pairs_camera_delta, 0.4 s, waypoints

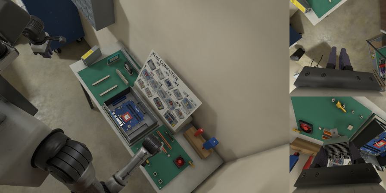R 52 273 1087, 10 29 95, -95 -26 18, 57. L -480 -209 977, -8 44 89, -8 89 -45, 12. Base. Camera 1254, 8 -44 -90

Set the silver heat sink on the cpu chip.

R: position x=-77 y=-100 z=+45 rotation rx=-0.5 ry=-11.9 rz=-27.0 grip=-7 | L: position x=+0 y=+0 z=+0 rotation rx=+0.0 ry=+0.0 rz=-0.1
